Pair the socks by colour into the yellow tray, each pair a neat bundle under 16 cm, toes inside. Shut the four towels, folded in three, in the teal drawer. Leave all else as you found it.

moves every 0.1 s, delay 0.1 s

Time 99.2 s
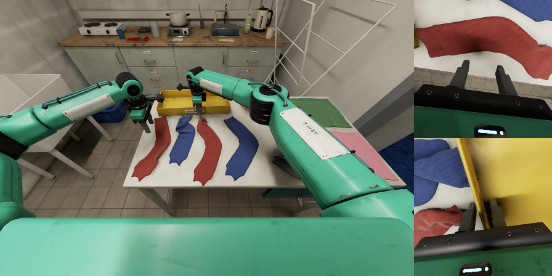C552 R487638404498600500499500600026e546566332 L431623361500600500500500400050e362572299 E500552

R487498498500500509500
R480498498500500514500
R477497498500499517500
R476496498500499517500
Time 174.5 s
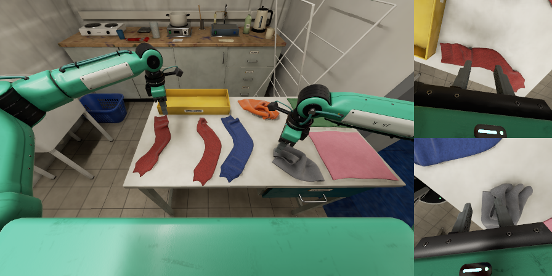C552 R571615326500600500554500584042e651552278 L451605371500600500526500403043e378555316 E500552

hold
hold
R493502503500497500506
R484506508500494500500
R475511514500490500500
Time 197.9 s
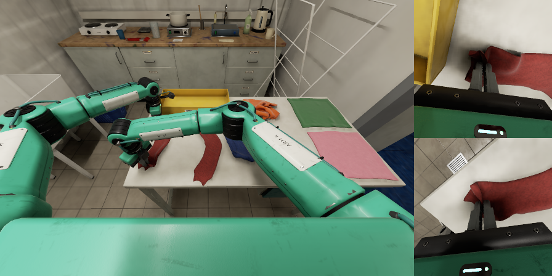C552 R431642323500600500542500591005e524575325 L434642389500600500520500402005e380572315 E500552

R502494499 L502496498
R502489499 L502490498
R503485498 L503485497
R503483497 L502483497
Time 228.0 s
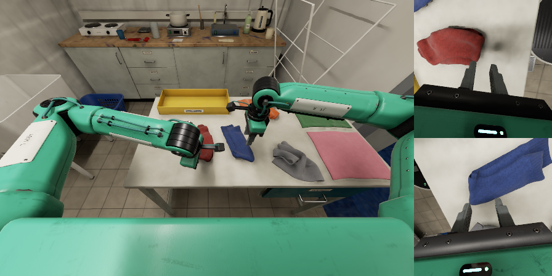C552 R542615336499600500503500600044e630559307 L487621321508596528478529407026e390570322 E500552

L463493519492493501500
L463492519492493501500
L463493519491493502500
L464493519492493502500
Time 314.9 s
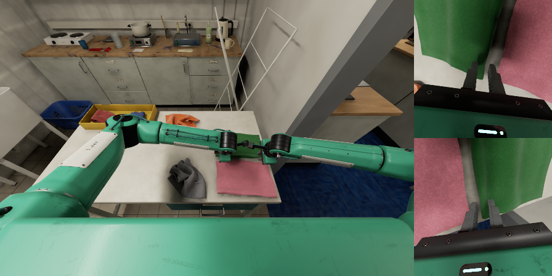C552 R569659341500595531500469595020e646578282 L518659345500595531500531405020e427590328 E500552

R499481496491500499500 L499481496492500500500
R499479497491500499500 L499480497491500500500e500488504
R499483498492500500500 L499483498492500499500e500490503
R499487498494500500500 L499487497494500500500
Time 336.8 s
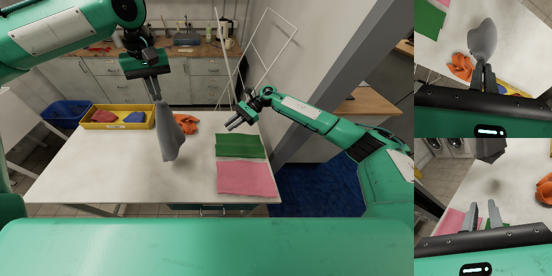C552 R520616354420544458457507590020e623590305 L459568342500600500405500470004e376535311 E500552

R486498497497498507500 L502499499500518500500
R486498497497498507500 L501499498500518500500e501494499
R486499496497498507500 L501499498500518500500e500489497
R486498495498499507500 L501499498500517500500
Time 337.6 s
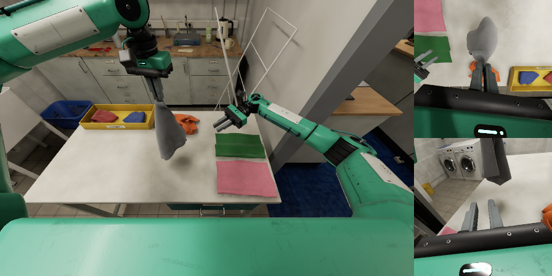C552 R508616352416521451450504587020e613600308 L461568343500600500403499525004e377533311 E500552

R486498496498499507500 L501499498500518500500
R487498496498498507500 L502499498500518500500
R487499496497498507500 L502500499500518500500
R487498497497498507500 L502500499500518500500
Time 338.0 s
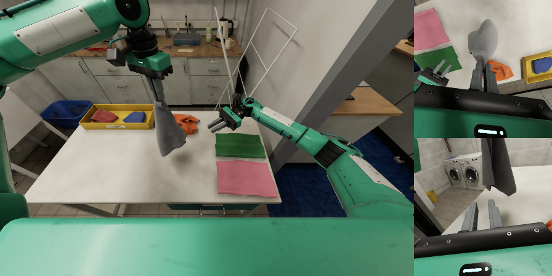C552 R502615351415511448448502585020e608605308 L461568343500600500414500551004e378535312 E500552

R487498496498498506500 L501499499500517500500
R489499497498499505500 L501499499500513500500e503500502
R492499497498500504500 L501499499500510500500
hold
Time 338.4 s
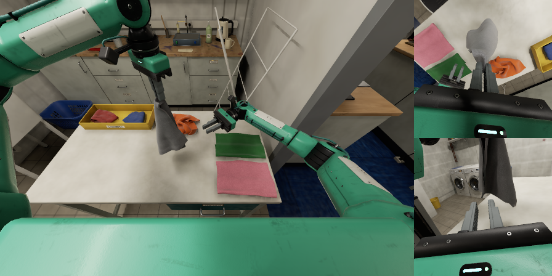C552 R496615350416501446446501584020e603608309 L462568343500600500428500569004e378536313 E500552

hold
hold
hold
hold
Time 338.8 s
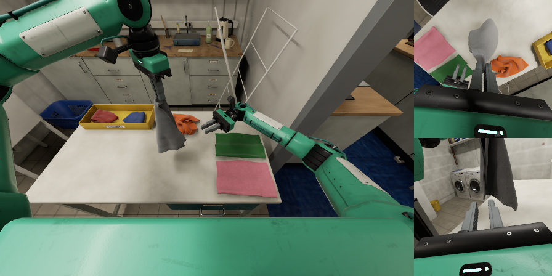C552 R496615350416500446446501584020e603609309 L462568343500600500429500571004e378536313 E500552

hold
hold
hold
hold
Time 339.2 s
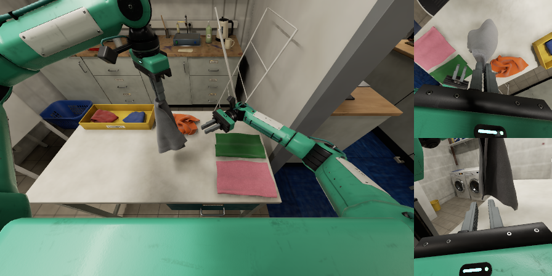C552 R496615350416500446446501584020e603609309 L462568343500600500429500571004e378536313 E500552

hold
hold
hold
hold
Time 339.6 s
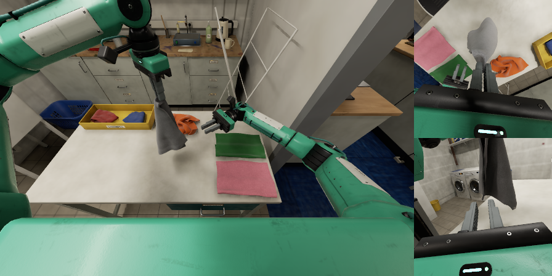C552 R496615350416500446446501584020e603609309 L462568343500600500429500571004e378536313 E500552

hold
hold
hold
hold
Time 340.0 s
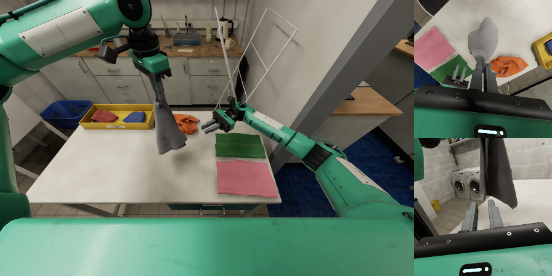C552 R496615350416500446446501584020e603609309 L462568343500600500429500571004e378536313 E500552

hold
hold
hold
hold
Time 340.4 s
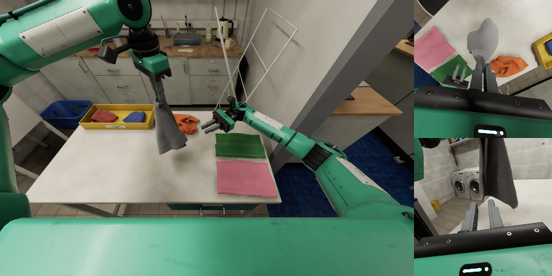C552 R496615350416500446446501584020e603609309 L462568343500600500429500571004e378536313 E500552

hold
hold
hold
hold
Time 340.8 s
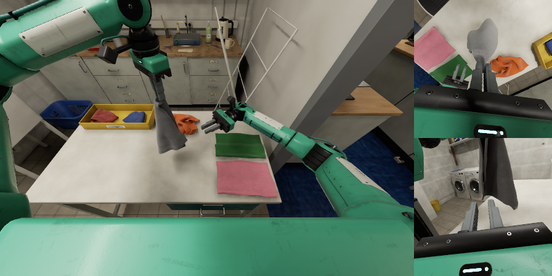C552 R496615350416500446446501584020e603609309 L462568343500600500429500571004e378536313 E500552

hold
hold
hold
hold
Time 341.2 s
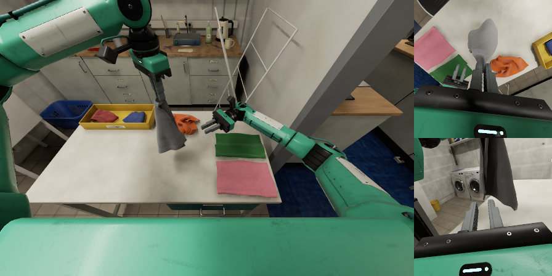C552 R496615350416500446446501584020e603609309 L462568343500600500429500571004e378536313 E500552

hold
hold
R496500496500499500506
R491501493e494500503
R486502491e494501502
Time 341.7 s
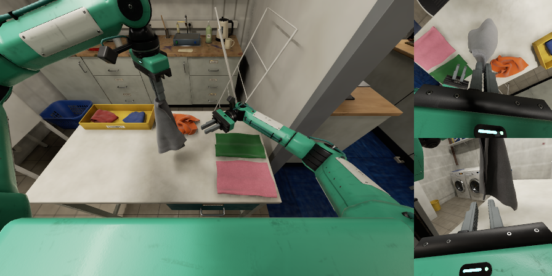C552 R494615349416500445445501584026e602609309 L462568343500600500429500571004e378536313 E500552

R482503489e492504501
R480503487e490506501
R480502487e490505501
R483501488
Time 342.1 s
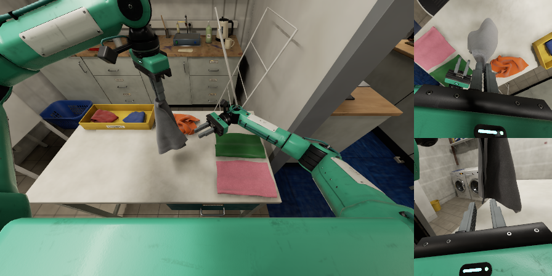C552 R486617344416500445445501584026e598611309 L462568343500600500429500571004e378536313 E500552

R486501490
R487500491
R487499491
R488499490
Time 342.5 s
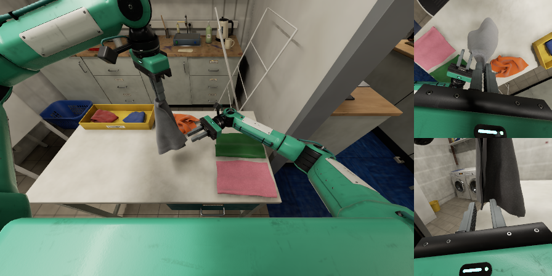C552 R480617340416500445445501584026e596612310 L462568343500600500429500571004e378536313 E500552

R489499490
R491499492
R494499495
R497499497
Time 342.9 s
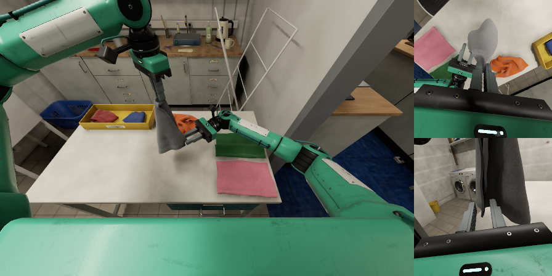C552 R475617337416500445445501584026e594613310 L462568343500600500429500571004e378536313 E500552

hold
hold
hold
R501499499501500500474
hold
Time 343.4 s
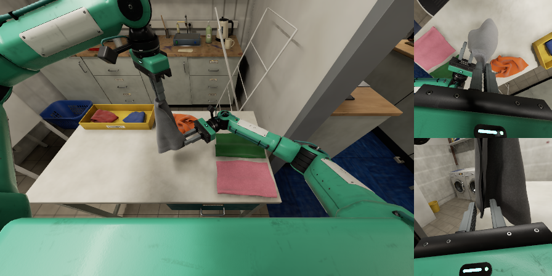C552 R474617337416500445445500584016e594613310 L462568343500600500429500571004e378536313 E500552

hold
hold
hold
hold
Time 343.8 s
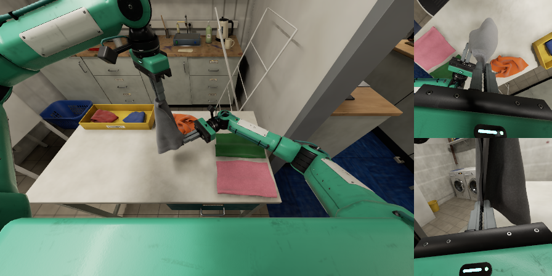C552 R474617337416501446446500584004e594613310 L462568343500600500429500571004e378536313 E500552

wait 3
R502499497501501499500 L500499498501498500500
R505498496502503497500 L499499498501495500500
R509496495503504495500 L498499497500491500500
R511495494504505493500 L497500497500489501500
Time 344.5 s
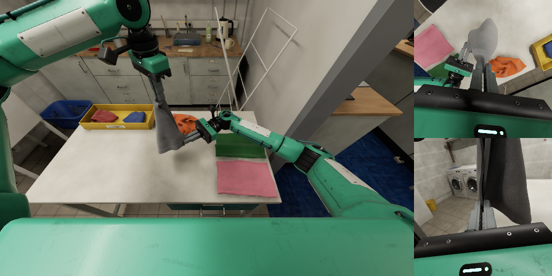C552 R476617336414506449449500586004e599611309 L461568343500600500424500565004e378536312 E500552

R512495494504505492500 L496500497500488501500
R512496494504505493500 L496500498500488500500
R509497495503504494500 L497500498500490500500
R506497496503503496500 L498500498500492500500
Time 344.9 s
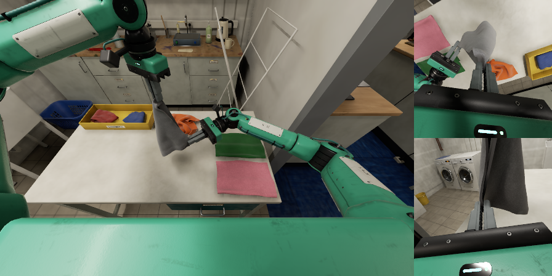C552 R481615334412518456455501590004e608605308 L460569342500600500414500551004e376536311 E500552

R504498497502501498500
hold
L500499499500499500500
hold
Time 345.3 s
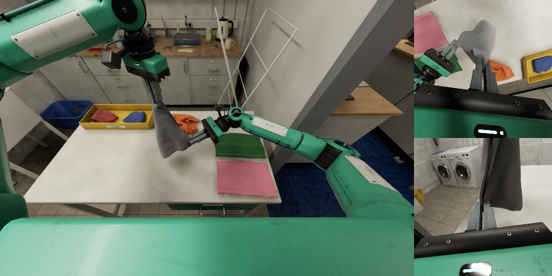C552 R482615333412520457456500590004e609604308 L459569342500600500412500547004e376536311 E500552

hold
hold
hold
hold
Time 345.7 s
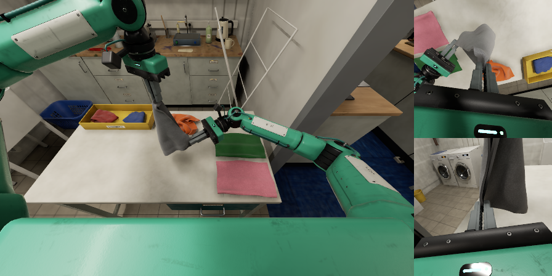C552 R482615333412520457456500590004e609604308 L459569342500600500412500547004e376536311 E500552

hold
hold
hold
hold
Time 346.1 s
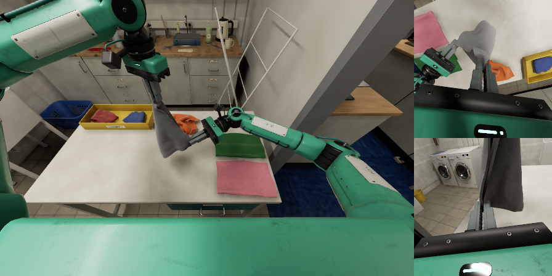C552 R482615333412520457456500590004e609604308 L459569342500600500412500547004e376536311 E500552

hold
hold
hold
hold
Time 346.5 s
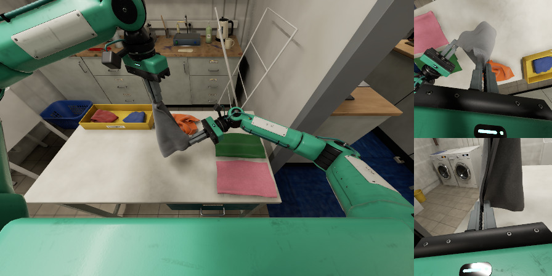C552 R482615333412520457456500590004e609604308 L459569342500600500412500547004e376536311 E500552

hold
hold
hold
hold
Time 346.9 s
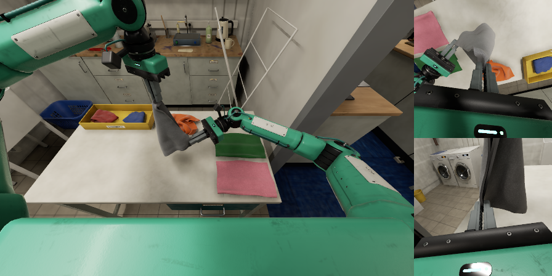C552 R482615333412520457456500590004e609604308 L459569342500600500412500547004e376536311 E500552

hold
hold
hold
hold
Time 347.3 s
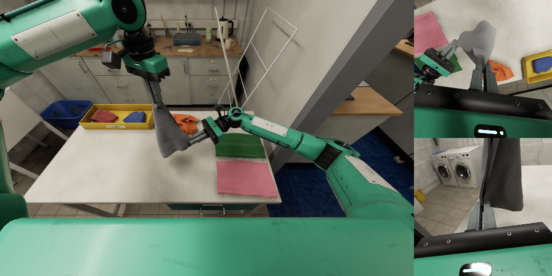C552 R482615333412520457456500590004e609604308 L459569342500600500412500547004e376536311 E500552

hold
hold
R498500500499499501500 L501498499500503500500
R495501502498498503500 L502498499500506500500
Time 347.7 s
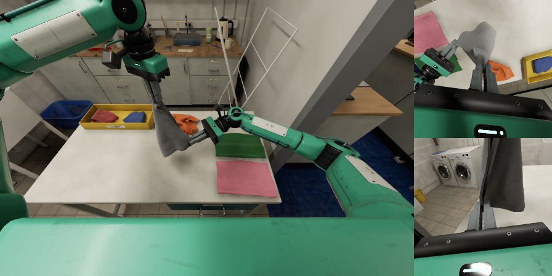C552 R481615333412519456455500590004e608605308 L459569342500600500413500549004e376536311 E500552

R491503503497497505500 L503498500500508500500
R490503504496495507500 L504497500500511500500e505498503
R489503504496495508500e476512504 L505497500500512500500
R490503504496495507500 L505497500501512500500
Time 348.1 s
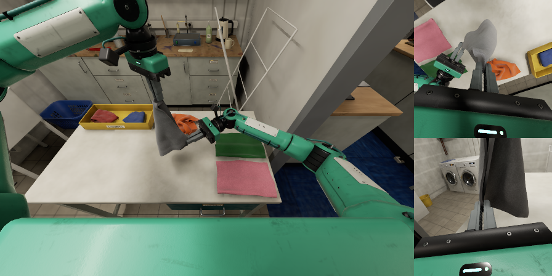C552 R477616335414508450450500586004e600610309 L461568343500600500421500562004e377535312 E500552

R492502503496496505500 L504498499501510500500
R494501501497497504500 L503499499500508500500
R497500500
hold
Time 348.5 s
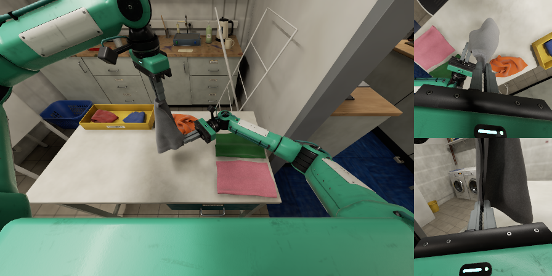C552 R474618337416500446446501584004e594613310 L462568343500600500429500570004e379536313 E500552

hold
hold
hold
R501499499500500500518
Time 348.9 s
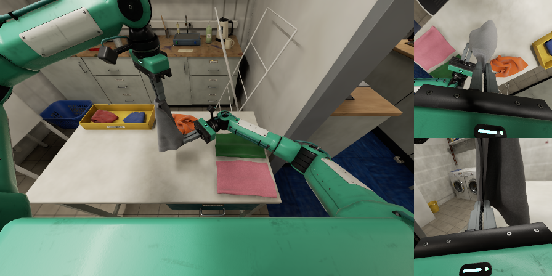C552 R474618337416500446446501584004e594613310 L462568343500600500429500570004e378536313 E500552

hold
R501499498501499501500
R501498498
R502498500 L500499499500501500500
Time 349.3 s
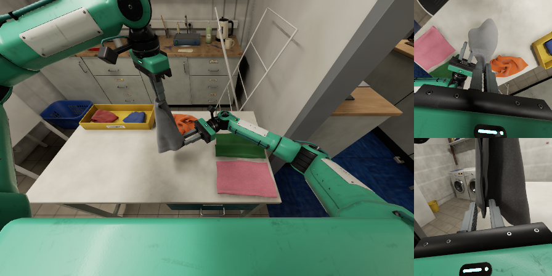C552 R474618337416500445445500584022e594613310 L462568343500600500429500570004e378536313 E500552

R503498500
R504498500 L501499498
R503498501
R503499501
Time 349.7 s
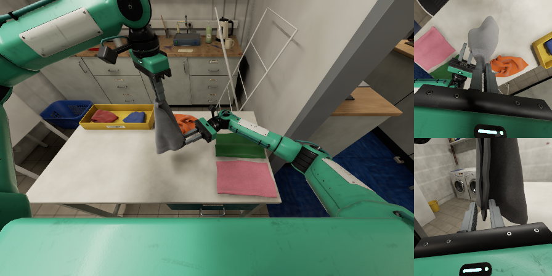C552 R476617337416500445445500584022e595613310 L462568343500600500429500571004e378536313 E500552

R502499500
hold
hold
hold
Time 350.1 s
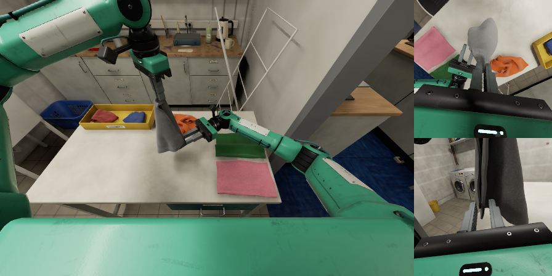C552 R476617338416500445445500584022e595613310 L462568343500600500429500571004e378536313 E500552

hold
hold
hold
hold
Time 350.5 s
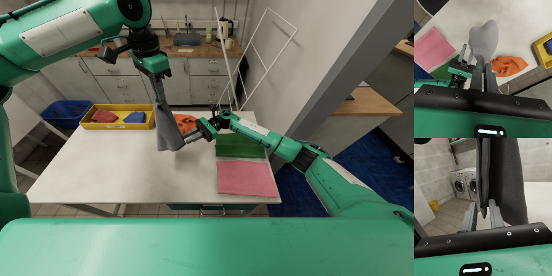C552 R476617338416500445445500584022e595613310 L462568343500600500429500571004e378536313 E500552

hold
hold
hold
hold
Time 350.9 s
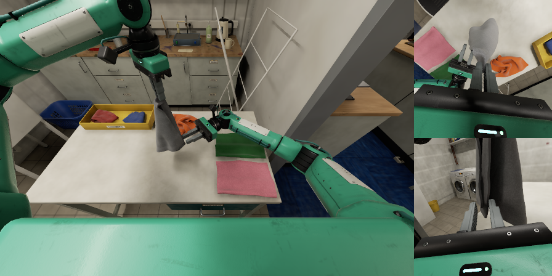C552 R476617338416500445445500584022e595613310 L462568343500600500429500571004e378536313 E500552

hold
hold
hold
R501498498
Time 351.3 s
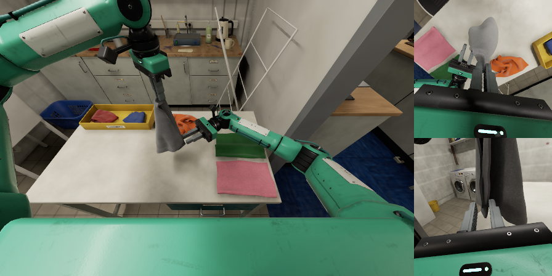C552 R476617338416500445445500584022e595613310 L462568343500600500429500571004e378536313 E500552

R502496497
R504494496
R504493495
R504493496
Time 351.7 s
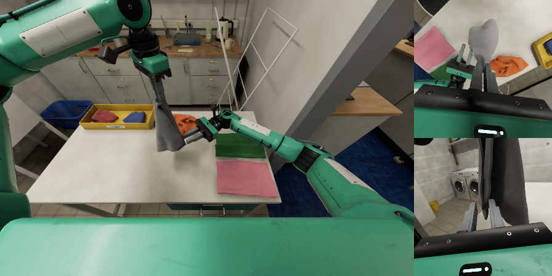C552 R477615337416500445445500584022e596612309 L462568343500600500429500571004e378536313 E500552

R503492496
R501491497
R500491498
R499493497
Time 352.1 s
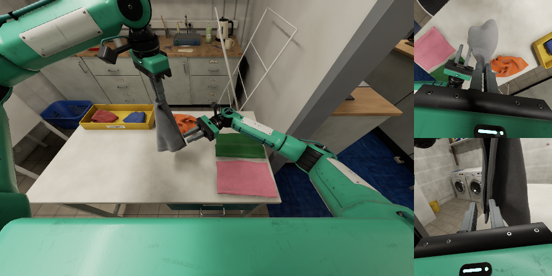C552 R478612336416500445445500584022e598611310 L462568343500600500429500571004e378536313 E500552

R498495497
R497497497
R496498496
R496499497
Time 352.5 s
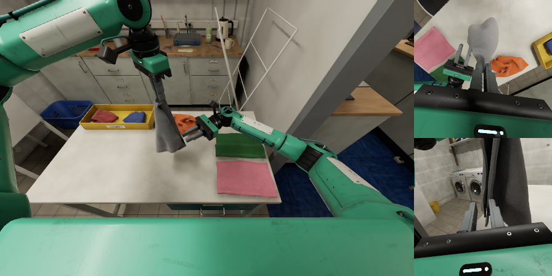C552 R476610335416500445445500584022e597611310 L462568343500600500429500571004e378536313 E500552

R496499498
R496499499
R496499499
R495500497
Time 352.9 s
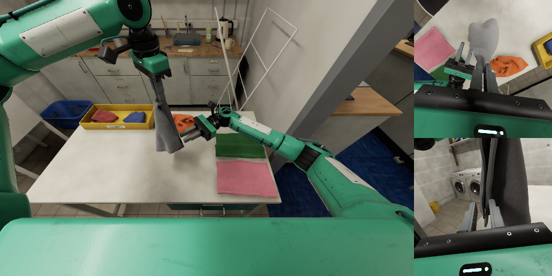C552 R474610335416500445445500584022e596611310 L462568343500600500429500571004e378536313 E500552

R495500495
R495499495
R494499496
R495499496
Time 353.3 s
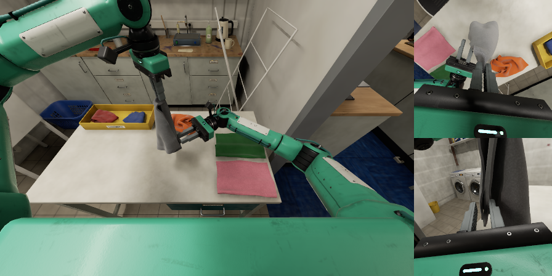C552 R471611333416500445445500584022e594612311 L462568343500600500429500571004e378536313 E500552

R497499497
R499499498
hold
hold
R503499500
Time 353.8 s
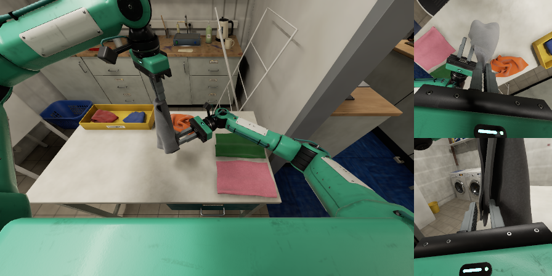C552 R470611333416500445445500584022e594612311 L462568343500600500429500571004e378536313 E500552

R505498501
R508498502
R510498503
R510498504
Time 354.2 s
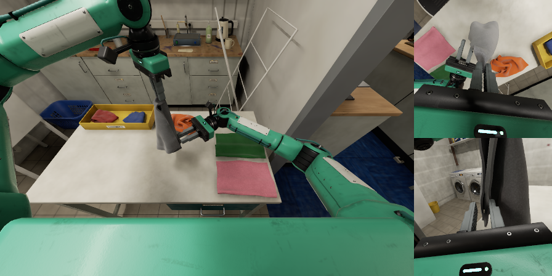C552 R474610334416500445445500584022e595611310 L462568343500600500429500571004e378536313 E500552

R510497503499501499500
R508494502
R505490500500500500500
R504488498
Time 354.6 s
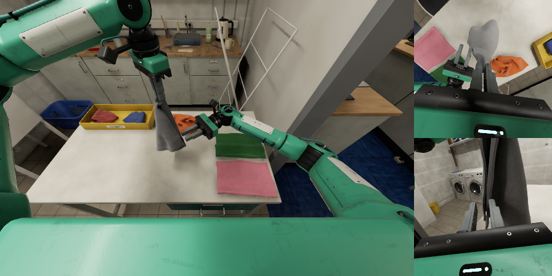C552 R477608335416500446446501584022e598610310 L462568343500600500429500571004e378536313 E500552

R503487498
R502489499
R502492499
Re501496503
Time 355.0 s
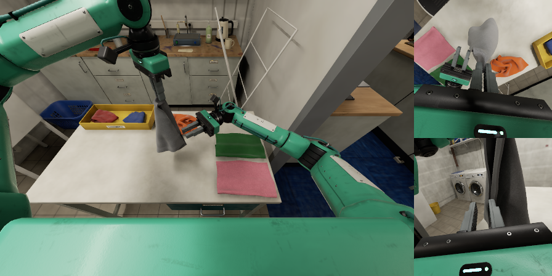C552 R478604335416500446446501584022e599608311 L462568343500600500429500571004e378536313 E500552

hold
hold
hold
hold
